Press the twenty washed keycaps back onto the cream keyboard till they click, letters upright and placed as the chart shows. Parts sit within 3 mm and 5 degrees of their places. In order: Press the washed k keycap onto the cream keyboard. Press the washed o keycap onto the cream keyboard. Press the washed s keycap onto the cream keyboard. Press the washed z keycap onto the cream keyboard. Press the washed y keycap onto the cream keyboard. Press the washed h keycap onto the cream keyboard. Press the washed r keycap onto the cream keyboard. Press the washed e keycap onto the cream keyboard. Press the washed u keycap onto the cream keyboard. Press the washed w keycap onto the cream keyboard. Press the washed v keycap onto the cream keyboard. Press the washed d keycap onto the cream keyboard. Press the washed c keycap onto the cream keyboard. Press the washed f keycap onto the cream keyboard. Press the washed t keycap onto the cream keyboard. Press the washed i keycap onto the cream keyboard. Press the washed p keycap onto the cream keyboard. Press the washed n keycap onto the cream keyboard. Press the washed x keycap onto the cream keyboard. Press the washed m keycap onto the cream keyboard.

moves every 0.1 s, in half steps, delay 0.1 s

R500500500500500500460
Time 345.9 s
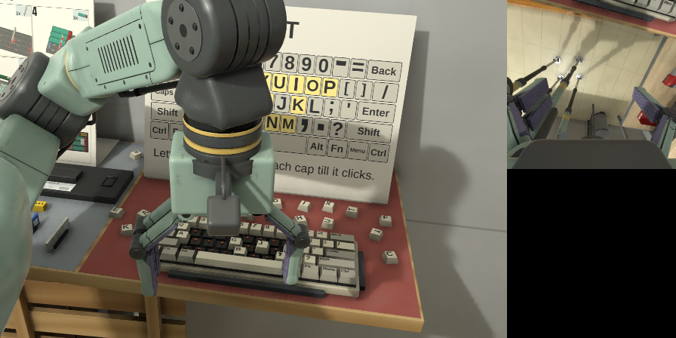C530 R493583344500600500600500504120e436563401

R492502513500498500460
R480506531500498500460
R466512556500496500460
R454516577500494500460e422530528
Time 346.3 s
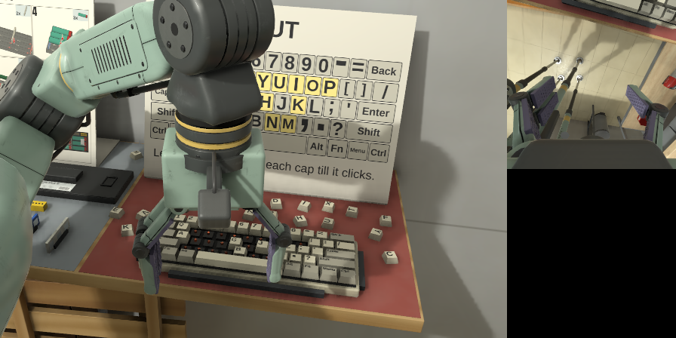C530 R489585351500600500600500506096e430566405

R442520595500492500460e390524524
R434522605500490500460e370520513
R432522612501490502460e369520502
R430524613501490502460e374522491
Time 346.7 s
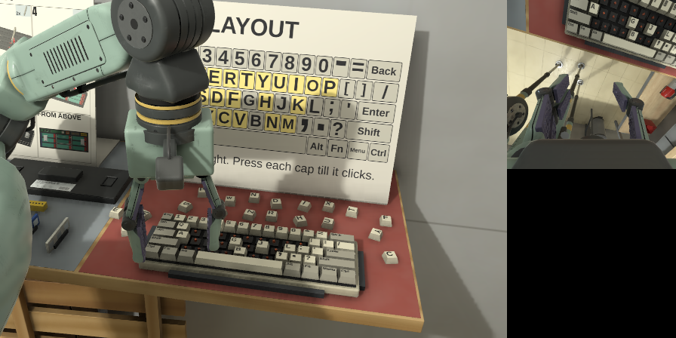C530 R475589372500600500599500513060e404572408

R434522610501492502464e384518481
R432522612501492502500e393512473
R436522604501490502500e400494458
R446518590501492502500e417478451
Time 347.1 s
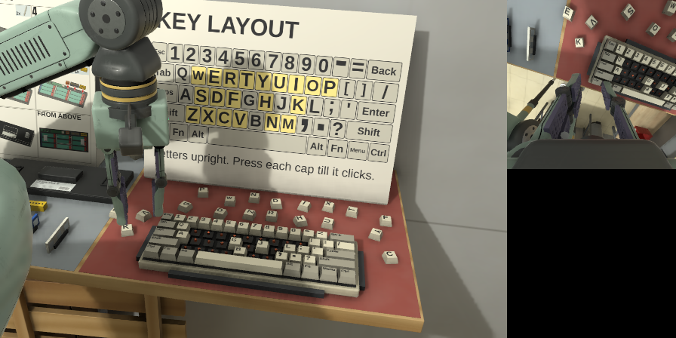C530 R461594396500600499598500519024e381575402

R457514572503494500500e441478458
R469510554503496500500e460480467
R483506532e478484479
R494502512e492490489
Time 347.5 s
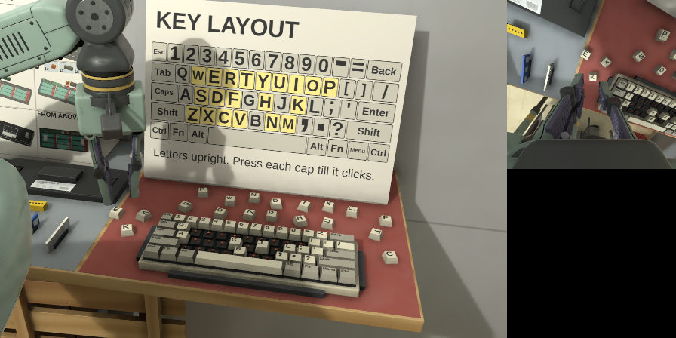C530 R454597407500600500598500522024e371571395

R500500503
hold
hold
R504506495500498500500
R509516489
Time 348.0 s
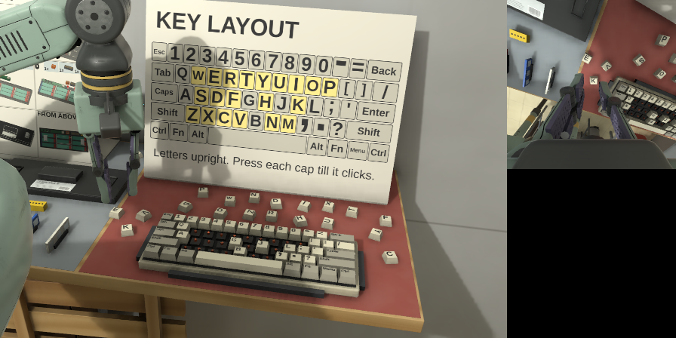C530 R454597408500600500597500522024e371570395

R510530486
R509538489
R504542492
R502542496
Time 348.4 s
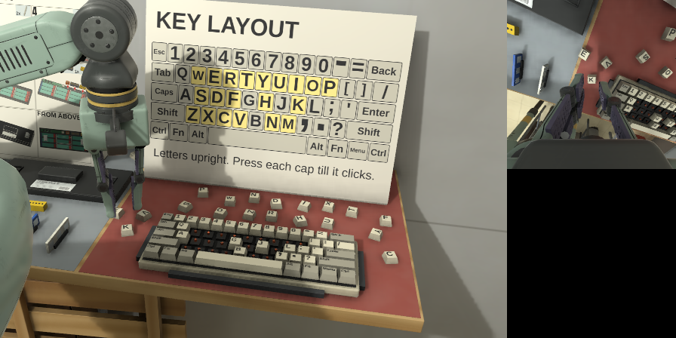C530 R455602405500600500597500523024e371572396

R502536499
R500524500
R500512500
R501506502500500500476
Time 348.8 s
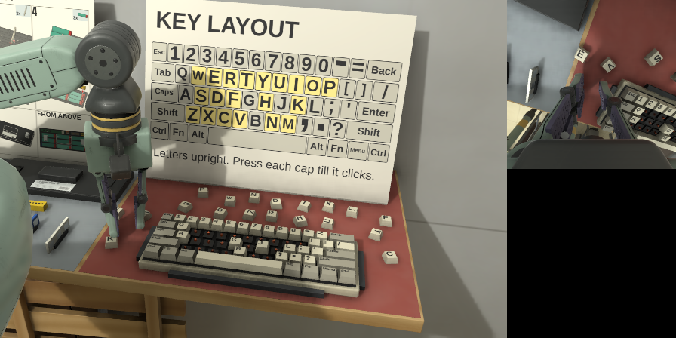C530 R456610405500600500597500523024e370575397

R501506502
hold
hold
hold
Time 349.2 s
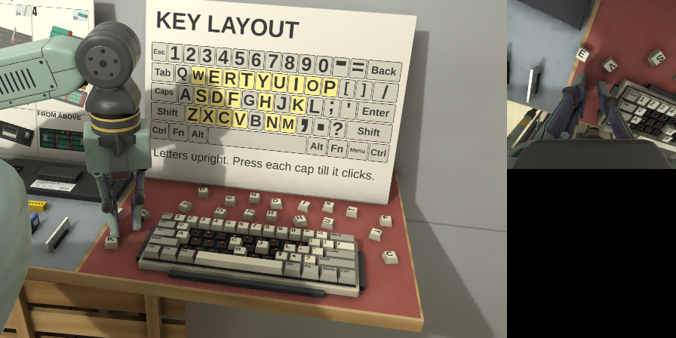C530 R455609404499600499597501523010e370575397

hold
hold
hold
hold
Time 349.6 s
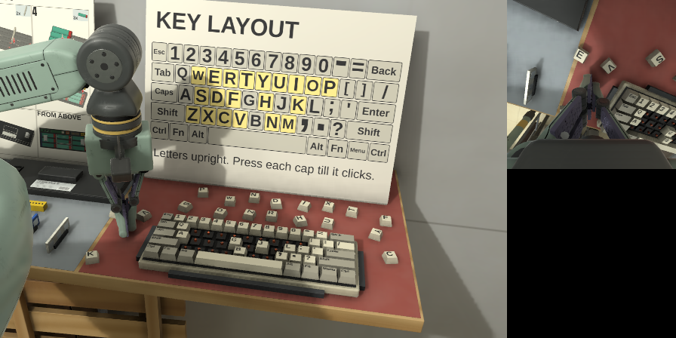C530 R456610405500600500597501523000e370576397

R500498500500500500524
R500482500
R500464500
R500456500
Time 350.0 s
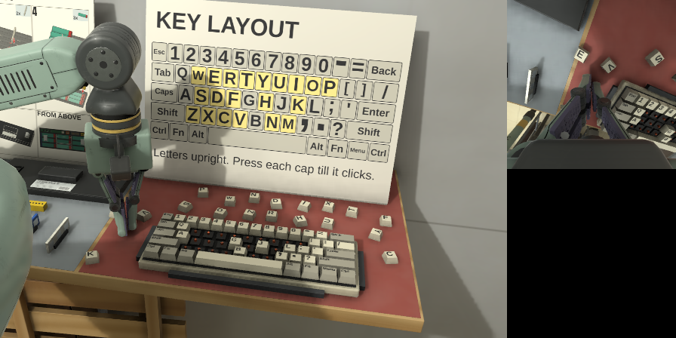C530 R456608405500600500597500523008e371574396

R500460500
R500474500
hold
hold
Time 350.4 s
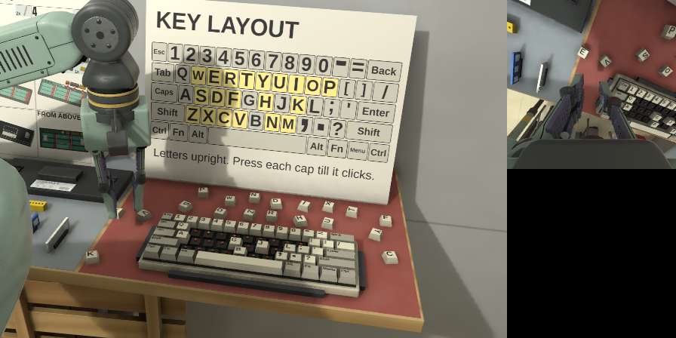C530 R456601405500600500597500523024e372571396

hold
R490500483500498500500
R479500463500496500500
R468500447502494499500
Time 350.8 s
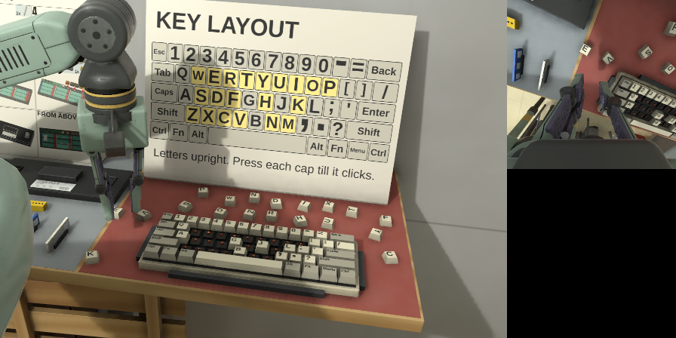C530 R454601402500600500597500524024e371571395

R463502438500494500500
R469508446
R477518460497496500500e472506481
R489526481e480508489
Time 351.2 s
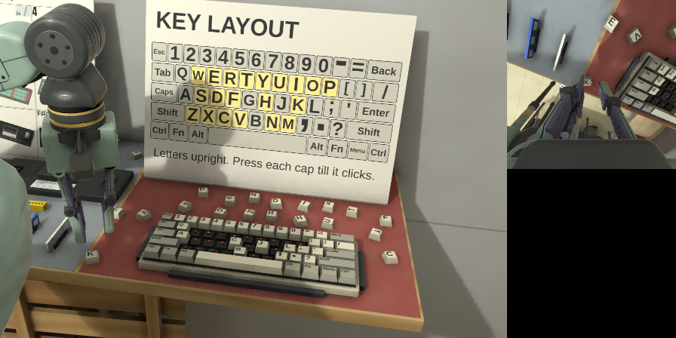C530 R448602391500600501596500527024e363572390

R495532493
R500530500
R500526500
R500518500
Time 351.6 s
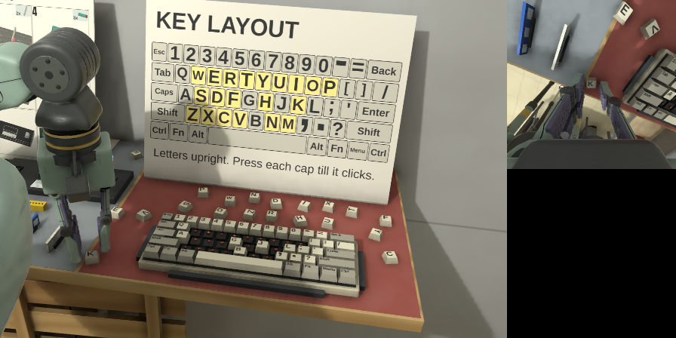C530 R447609389500600500596500528024e360575389

R500512500
hold
hold
R500500500500500500476
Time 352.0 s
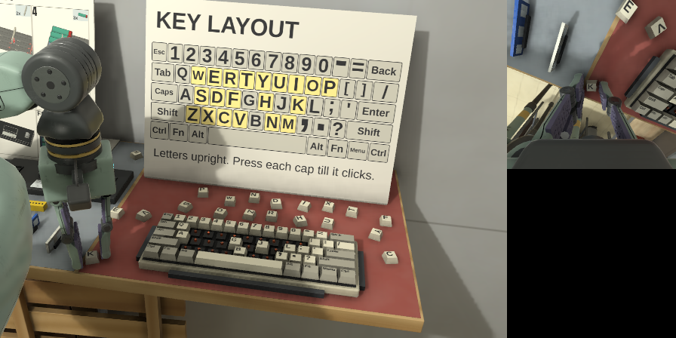C530 R447611389500600500596500528024e360576389

hold
hold
hold
hold
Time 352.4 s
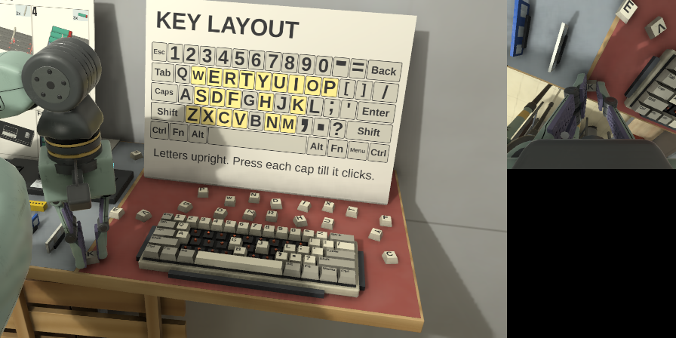C530 R447611389500600500596500528015e360576389

hold
hold
hold
R500472500
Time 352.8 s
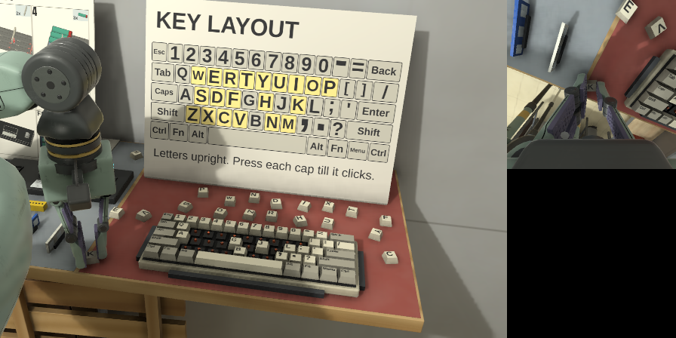C530 R447611389500600500596500528014e360576389

R504448499
R520444501501504502500
R540458501501508502500
R564476501500514500500
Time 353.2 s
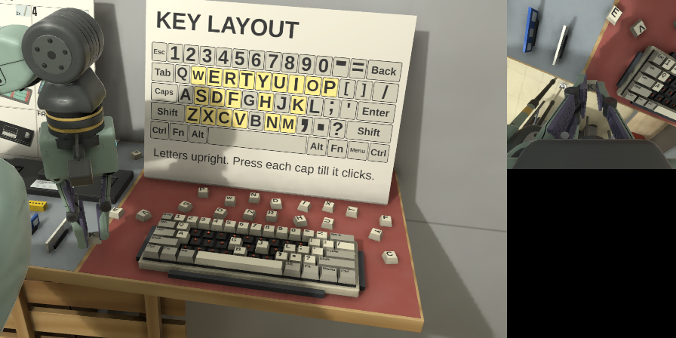C530 R451600389500600500597500526014e366569390

R584492502500518500500
R599500501500520500500e589470533
R609500502500522497500e600478535
R612500502500522497500e612506548
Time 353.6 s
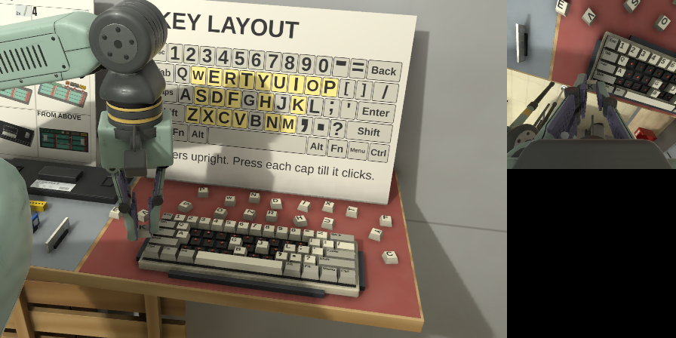C530 R471599389499600499599501511014e386563398

R610500503500522497500e614514544
R609502502502522499500e612504527
R610500500502522499500
R599500501500520497500
